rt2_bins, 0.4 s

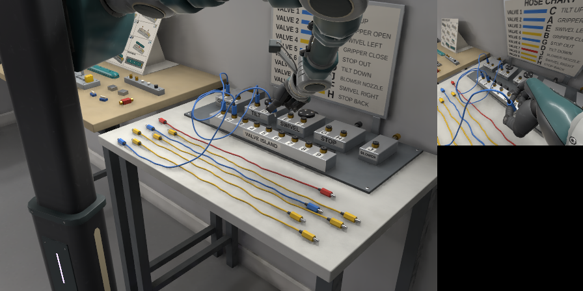R 338 -298 154, -1 61 -79, 100 0 -1, 1, tips 18 36 106, 18 58 108, 6 45 62, -10 43 56, -22 42 50. Base. Camera -656 -643 600, 79 39 -46, 43 -90 -2

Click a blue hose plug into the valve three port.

0 194 171 116 172 127 149 255 128 128 128 128 129 129 128 128 129 128 128 128 128 128 128 128 128 128
